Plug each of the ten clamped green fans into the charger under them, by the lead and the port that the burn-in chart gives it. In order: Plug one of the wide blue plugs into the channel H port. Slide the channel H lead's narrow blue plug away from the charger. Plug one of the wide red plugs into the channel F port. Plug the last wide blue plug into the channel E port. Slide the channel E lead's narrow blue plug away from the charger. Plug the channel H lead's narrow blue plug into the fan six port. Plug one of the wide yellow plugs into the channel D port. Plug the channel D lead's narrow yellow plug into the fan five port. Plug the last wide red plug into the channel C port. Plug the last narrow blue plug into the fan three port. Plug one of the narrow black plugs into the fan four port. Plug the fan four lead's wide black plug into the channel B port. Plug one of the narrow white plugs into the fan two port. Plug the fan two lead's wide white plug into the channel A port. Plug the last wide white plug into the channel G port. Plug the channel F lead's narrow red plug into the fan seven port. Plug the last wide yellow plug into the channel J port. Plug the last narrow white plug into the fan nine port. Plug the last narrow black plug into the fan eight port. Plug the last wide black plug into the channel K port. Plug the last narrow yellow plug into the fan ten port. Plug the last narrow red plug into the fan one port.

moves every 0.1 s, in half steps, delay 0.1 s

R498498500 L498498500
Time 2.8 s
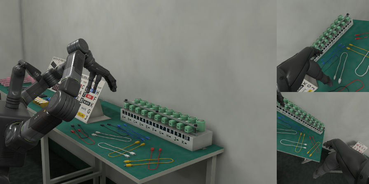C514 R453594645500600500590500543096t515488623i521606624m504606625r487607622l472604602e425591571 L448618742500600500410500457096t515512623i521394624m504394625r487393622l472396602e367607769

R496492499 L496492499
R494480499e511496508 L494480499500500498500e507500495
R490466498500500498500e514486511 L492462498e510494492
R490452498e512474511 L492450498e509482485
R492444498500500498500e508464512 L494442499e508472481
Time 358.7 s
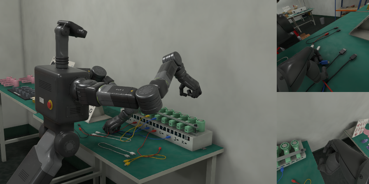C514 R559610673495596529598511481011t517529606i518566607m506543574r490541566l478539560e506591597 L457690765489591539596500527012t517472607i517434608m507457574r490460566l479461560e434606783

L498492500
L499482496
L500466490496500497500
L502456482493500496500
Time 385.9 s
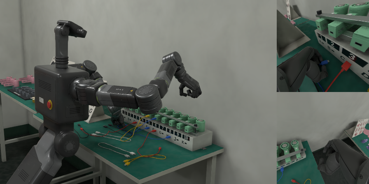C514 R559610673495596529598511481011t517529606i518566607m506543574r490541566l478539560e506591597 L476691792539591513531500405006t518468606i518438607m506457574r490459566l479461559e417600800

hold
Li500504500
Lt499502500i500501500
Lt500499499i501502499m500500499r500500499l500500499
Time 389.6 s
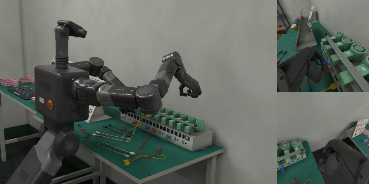C514 R559610674495596529598511481011t517529606i518566607m506543574r490541566l478539560e506591597 L489666784541584536561504421002t518466606i518442608m506456565r490458558l478459553e431593788

hold
hold
L502496502498494502500
L506496503498490502500
L507496504498490502500
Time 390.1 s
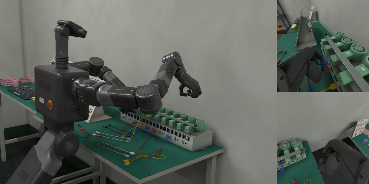C514 R559610673495596529598511481011t517529606i518566607m506543574r490541566l478539560e506591597 L490665784540584536562504422002t518466606i518442608m506455565r490458558l478459553e431593788

L504498503
L501498504
L501498504
hold
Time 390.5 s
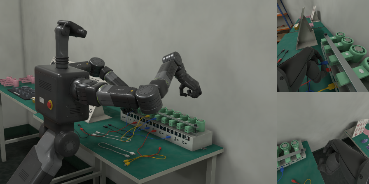C514 R559610673495596529598511481011t517529606i518566607m506543574r490541566l478539560e506591597 L491665785538585537565504424002t518466606i518442608m506455565r490458558l478459553e432593787

hold
hold
Lt501496498i501505497
Lt501493496i502508495
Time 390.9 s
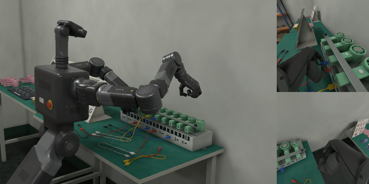C514 R559610673495596529598511481011t517529606i518566607m506543574r490541566l478539560e506591597 L491665785538585537565504424002t517466606i518442608m506455565r490458558l478459553e432593786

L500498502t502488494i503512492m500500499r499499499l501500499
L501498504t502487493i503513492r499499498
L503498505t502486493i503514491m500500498l500500498
L503498505500498500500
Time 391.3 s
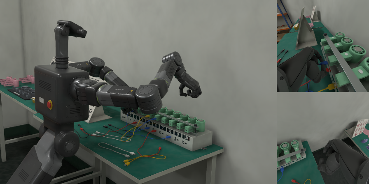C514 R559610673495596529598511481011t517529606i518566607m506543574r490541566l478539560e506591597 L491665785538585537565504424001t517465605i518443607m506455564r490457557l479459552e432593786

L505498505500496500500r500500499l500499499
L507498507500496500500
hold
hold
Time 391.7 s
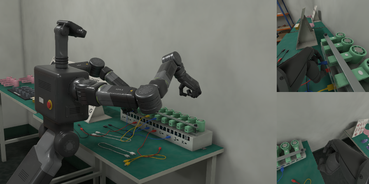C514 R559610673495596529598511481011t517529606i518566607m506543574r490541566l478539560e506591597 L491665786537585538566504425001t516465605i519442607m506455563r490457556l478458551e433594786

hold
Lt505482490i504519487
L506498503500498500500t505481489i504520486
Lt505479488i505521485
hold
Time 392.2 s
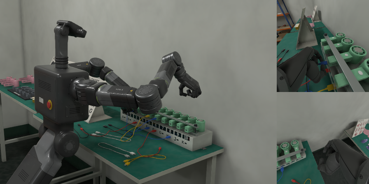C514 R559610673495596529598511481011t517529606i518566607m506543574r490541566l478539560e506591597 L491665786537585538566504425001t516465605i518442608m506455563r490457556l478458551e433594786

L507498505500498500500
L511498508500496500500
L512496511500494500500
L514496513500494498500
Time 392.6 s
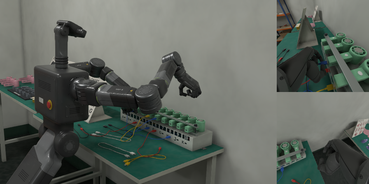C514 R559610673495596529598510481011t517529606i518566607m506543574r490541566l478539560e506591597 L492665786536585539568504427000t515464605i518442608m506455563r490457556l478458551e433594785

L514496513500494498500
L516496513500492498500
L516496513500488500500
L514496511500486500500
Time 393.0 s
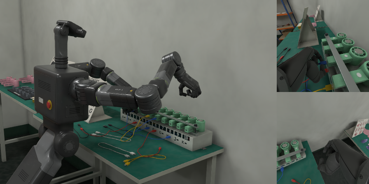C514 R558609673496595529598510481011t517529606i518566607m506543574r490541566l478539560e506591597 L493665786535585540571504430000t514463604i518442608m506455563r490457556l478458551e434595784

L510496512500500500500
L506496513500518498500
L506496513500520498500
hold
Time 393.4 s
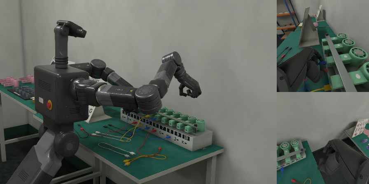C514 R559610673495595529598511481011t517529606i518566607m506543574r490541566l478539560e506591597 L493665786535585540571504430000t514463605i518442608m506455563r490457556l478458551e434595784

hold
hold
L501498504t506480488i505522485
L496498499t505486493i503516490m500500502r500500502l500501501
L494498499t504498498i501503496m500500506r500503504l501501503
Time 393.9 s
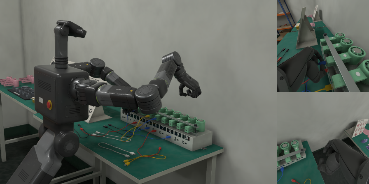C514 R559610673495595529598510481011t517529606i518566607m506543574r490541566l478539560e506591597 L493665787537585538568504427000t514463605i518442608m506455563r490457556l478458551e433594785

L494498499498502502500t503507502i499494499m500499508r500502508l501503506
L491496496490506508500t502509503i499492500m500500506l501502507
L485496491483510515500t501509504i498492501m500500502r500500505
L480496488476512520500t500504500i499496500m500500502
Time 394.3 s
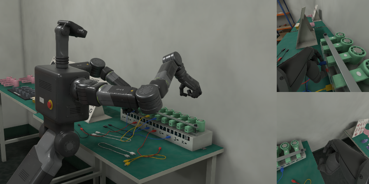C514 R559610673495596529598511481011t517529606i518566607m506543574r490541566l478539560e506591597 L492666786536586536567503426008t517469607i518438607m506455571r490460563l479461557e433594786

L480498488476512520500t500500499i500499500m500501503r500500502l500500501
L487498493485510513500i500501500r500500501
hold
hold
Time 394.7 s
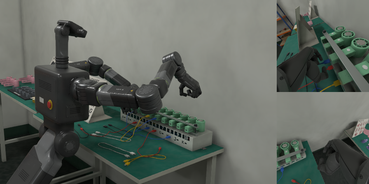C514 R559610673495596529598511481011t517529606i518566607m506543574r490541566l478539560e506591597 L489666783528594521561500421012t518472607i518434608m506456574r490460566l479461559e430592789

hold
hold
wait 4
L495502503498500500500
L495504505
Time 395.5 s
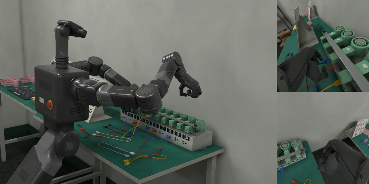C514 R559610673495596529598511481011t517529606i518566607m506543574r490541566l478539560e506591597 L489666783527594521560500420012t518472607i517434608m506457574r490460566l479461559e430592789

L495504505
hold
L498500502500498500500
hold
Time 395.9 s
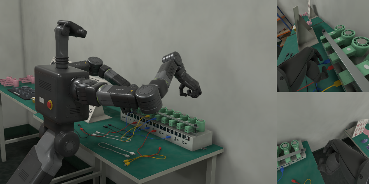C514 R559610673495596529598511481011t517529606i518566607m506543574r490541566l478539560e506591597 L489667784527594520560500420012t518472607i517434608m506457574r490460566l479461559e429592790

hold
hold
Lt500495500i501505500
hold
Li501505500
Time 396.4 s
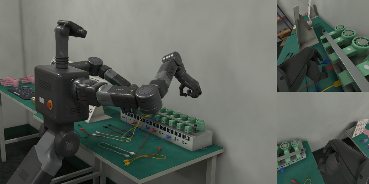C514 R559610673495596529598511481011t517529606i518566607m506543574r490541566l478539560e506591597 L489667784527594520561500421008t518470607i518437608m506457574r490460566l479461559e429593789

Li500505500
Lt500499500i500505500
Lt500498500i500505500
Lt500497500i501505500
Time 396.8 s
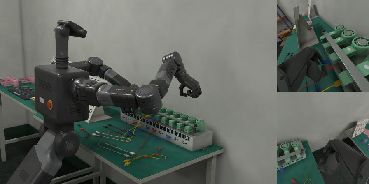C514 R559610673495596529598511481011t517529606i518566607m506543574r490541566l478539560e506591597 L489667784527594520561500421002t518466607i518443608m506457574r490460566l479461559e429593789

Lt500496499i501505499
Li500500499
Lt500499498i500503498
Lt501497497i501505497m500500498r500500498l500500498
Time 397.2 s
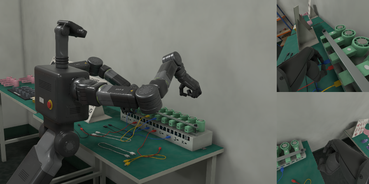C514 R559610673495596529598511481011t517529606i518566607m506543574r490541566l478539560e506591597 L489667784527594520561500421000t517464607i519445608m506456574r490460566l479461559e429593789

Lt501498498m500500497r500500497l501500497
Lt501496498m500500497
Li501505498m500500497r500500497l501499497
Lm500500497r500500497
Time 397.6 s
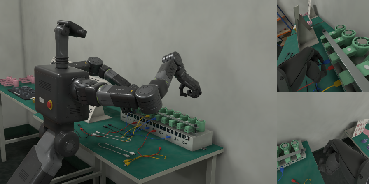C514 R559610673495596529598511481011t517529606i518566607m506543574r490541566l478539560e506591597 L489667784527594520561500421000t518465606i519446607m507456571r490460563l479461557e429593789

Lm500500497l500500498
Lt500494498i500505498m500500497r500500497l500500498
L498496500t501492496i501508496m500500497l500500498
L498492498500502500500t501486492i502512492m500500497r500499498l500499498
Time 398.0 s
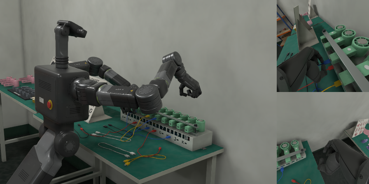C514 R559610673495596529598511481011t517529606i518566607m506543574r490541566l478539560e506591597 L489667784527594520561500421000t518465607i519447608m507456567r490460560l479460554e429593789

L499490496t502483490i503515490r500499498
L498492498t502485492i503513492m500499498r500499498l500499499
L500494500t502484491i503514491m500499498r500499498l500499499
L504496503500498500500t502482489i503516489l500499499
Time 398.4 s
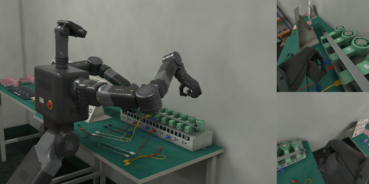C514 R559610673495596529598511481011t517529606i518566607m506543574r490541566l478539560e506591597 L488666784527594520560500420000t517463606i519449607m507456564r490459557l478459552e429592789

L506496503500494500500t503480487i504517487r500499499
L507498505502492500500t504478486i505519486r500499499
L509498508500492500500
L510498510500494500500
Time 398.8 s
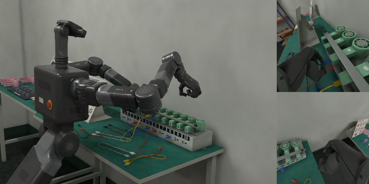C514 R559610673495596529598510481011t517529606i518566607m506543574r490541566l478539560e506591597 L489665784526594522564500423000t517462606i519448607m507455563r490458556l478458551e430593788

L512496513500492498500
L516498513500492498500
L516498513500492500500
L516502513
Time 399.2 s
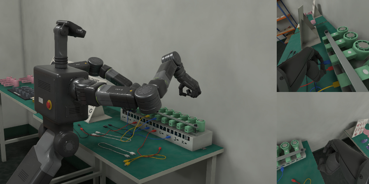C514 R558609673496595529598510481011t517529606i518566607m506543574r490541566l478539560e506591597 L489665784525594523567500426000t516461605i519448607m507455563r490457556l478458551e431593788

L516504513
L516506513
hold
hold
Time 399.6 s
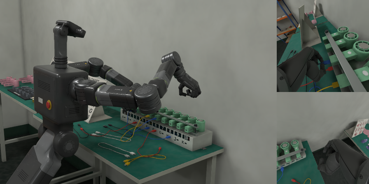C514 R558609673496595529598510481011t517529606i518566607m506543574r490541566l478539560e506591597 L490665784525594523568500427000t516460605i519448607m507455563r490457556l478458551e431593787

L510500510
hold
L507498507t504483489i504518488
L500498502t503494497i502506495m500499503r500501502l501501503
L496498499t502506501i499492500m500503506r500502507l501503505
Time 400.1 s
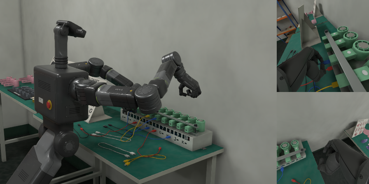C514 R558609673496595529598510481011t517529606i518566607m506543574r490541566l478539560e506591597 L490665784525594523568500427000t516461605i519448607m507455563r490457556l478458551e432593787

Lt501511502i498487500m500501507r500502509l500502505
L498496502500504500500t500512503i497486501m500500506l500501503
L494498499500508500500t500510502i497491501m500499506r500500504l500500502
L493498496500514500500t500503500i499498501
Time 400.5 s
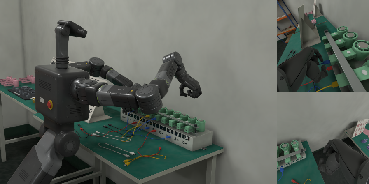C514 R559610673495596529598511481011t517529606i518566607m506543574r490541566l478539560e506591597 L490665784525594523568500426009t518470607i518436607m507457570r490460564l478461556e431593787

L493498496500516500500t500499499l500500502
L494498497500512500500i500502500
Ll500500502
L498498500500502500500
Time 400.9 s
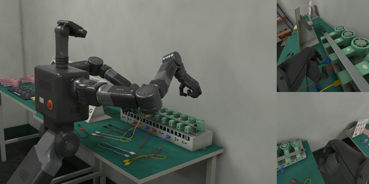C514 R559610673495596529598511481011t517529606i518566607m506543574r490541566l478539560e506591597 L489665783527594521561500421012t518472607i517434608m507456574r490460566l478461558e430592789

Ll501500501
hold
R493496503 L496496499
R482498517500498498500 L491480496
R466498536500492498500 L483456495
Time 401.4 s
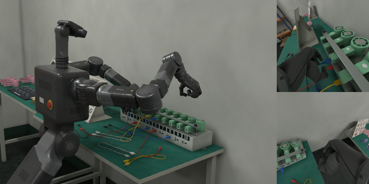C514 R559610673495596529598511481011t517529606i518566607m506543574r490541566l478539560e506591597 L489665783527594521560500420011t518472607i517435608m507456574r490460566l479461560e430592789

R445500561500486498500 L474426499498504500500
R429500580502484498500 L468406508498506500500
R419502590503482496500 L465394522498510500500e454402517
R417504592503480496500 L461398533498512500500e443404519
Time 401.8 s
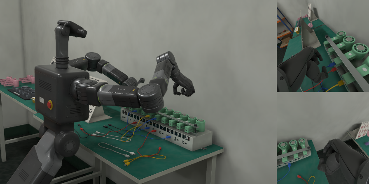C514 R550610684494595530599509488011t517529606i518566607m506543574r490541566l478539560e508590601 L485653783528594520558500419011t518472607i517435608m507456574r490460566l479461560e425584792

R419504588502480498500 L454408548498514500500
R419504588504480499500 L441422560496518501500
R421502590504480499500 L433438570496522501500
R419504592504480499500 L428448576496524501500
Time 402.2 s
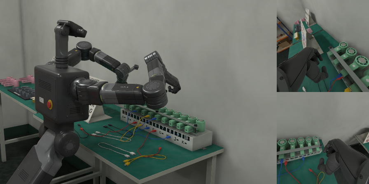C514 R535611701492595531600508501011t517529606i518566607m506543574r490541566l478539560e513589611 L477636791530594515550498414011t518472607i517435608m507456574r490460566l479461560e411569799

R419502590502480498500e525488578 L426458577496524501500
R419502588502480498500e521484580 L425460579496526501500
R421502590504480499500 L423462579496526501500
R421502590504480499500 L423460579496526501500
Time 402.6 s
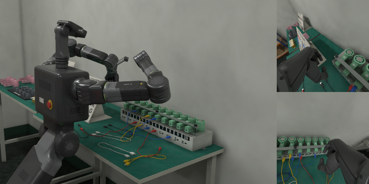C514 R520612718489594531599506514011t517529606i518566607m506543574r490541566l478539560e518587626 L463627806531595507535496407011t518472607i517435608m507456574r490460566l479461560e386567807

R419506588504480499500 L423462579496526501500
R421504589505480497500 L425460579496526501500
R422504587504480499500 L426462577496526501500
R421502589504480499500 L423460579498526502500
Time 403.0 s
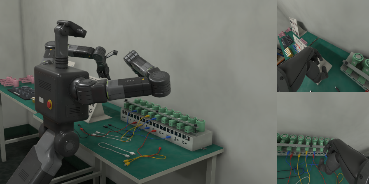C514 R504613736486594532596505527011t517529606i518566607m506543574r490541566l478539560e520585644 L449620821531595499519493402011t518472607i517435608m507456574r490460566l479461560e361572810

R422502587504480499500 L426462577498526502500
R422502587504480499500 L428460574498524502500
R424504585504480499500 L441466560498520502500
R424508585506482499500 L457476543498516502500
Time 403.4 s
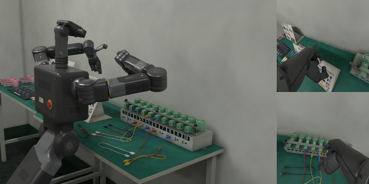C514 R487614756482593531591503542011t517529606i518566607m506543574r490541566l478539560e516584668 L432612838529595490500490401011t518472607i517435608m507456574r490460566l479461560e340581807

R427518583506482499500 L477486522
R429532580504482501500 L491492506
R437556571504484501500
R446576559504486501500
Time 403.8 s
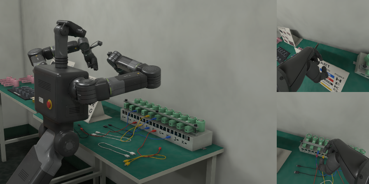C514 R474618771479593531586502551011t517529606i518566607m506543574r490541566l478539560e512586681 L428610842527595488494489401011t518472607i517435608m507456574r490460566l479461560e338582807

R457596544504488501500
R467604534504492501500
R474610530504494501500
R474610528502494498500
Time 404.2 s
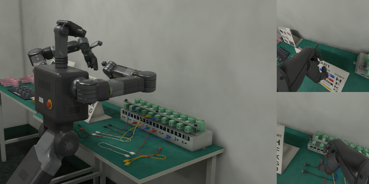C514 R465635781476592531581501558011t517529606i518566607m506543574r490541566l478539560e507595690 L428610842527595488495489401011t518472607i517435608m507456574r490460566l479461560e338582807

R475608526502494498500
R475606524502494500500
R477604522502494500500
R480598520502494500500
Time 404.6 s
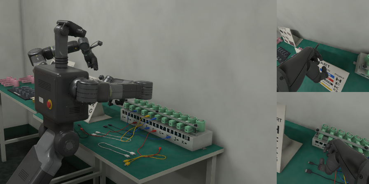C514 R460657787475592531579501562011t517529606i518566607m506543574r490541566l478539560e503607695 L428610842527595488495489401011t518472607i517435608m507456574r490460566l479461560e339582807

R482588517
R485580513502496500500
R490560508
R496542501
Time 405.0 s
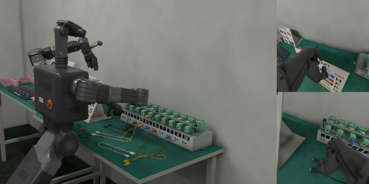C514 R456675791474592531577500564011t517529606i518566607m506543574r490541566l478539560e498617698 L428610842527595488495489401011t518472607i517435608m507456574r490460566l479461560e339582807

R500520498
hold
hold
hold
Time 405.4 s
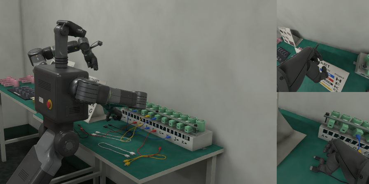C514 R456681791474591531576500565011t517529606i518566607m506543574r490541566l478539560e496621698 L428610842527595488495489401011t518472607i517435608m507456574r490460566l479461560e339582807

hold
hold
hold
R501496494 L501496494
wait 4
R500506498500488500500
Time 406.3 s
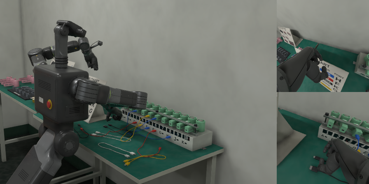C514 R456680791474591531576500565011t517529606i518566607m506543574r490541566l478539560e497621697 L428610842527595488495489401011t518472607i517435608m507456574r490460566l479461560e339582807

R500512500500474500500
R502522500500458500500
R500528500502448500500
R500534500502452500500
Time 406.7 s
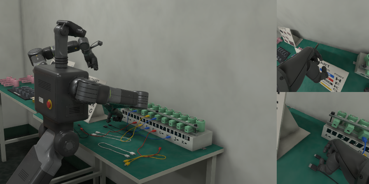C514 R456684791468592525562500578011t517529606i518566607m506543574r490541566l478539560e498620696 L428610842527595488495489401011t518472607i517435608m507456574r490460566l479461560e339582807

R500532500502468500500
R496524499500498500500
R494516499500524500500
R494506499500546500500
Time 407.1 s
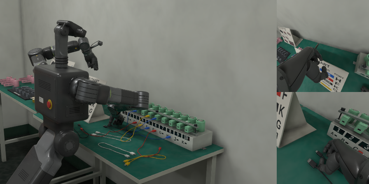C514 R455690791465591520550500586011t517529606i518566607m506543574r490541566l478539560e499620695 L428610842527595488495489401011t518472607i517435608m507456574r490460566l479461560e339582807

R496500499502554500500e468550508
R496498499502544500500e468548506
R496502499500528500500
Rt500499500e483522503
